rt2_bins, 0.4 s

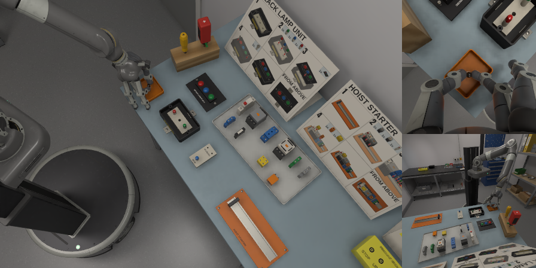R 544 -160 39, 15 -40 -90, -94 -34 0, 9, tips 0 -17 175, 30 94 176, 0 15 178, -30 95 176. Camera 124 -696 1287, 28 18 -94, 56 -83 0

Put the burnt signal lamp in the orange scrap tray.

0 128 128 128 128 128 128 216 128 120 128 128 135 125 128 138 128 128 135 125
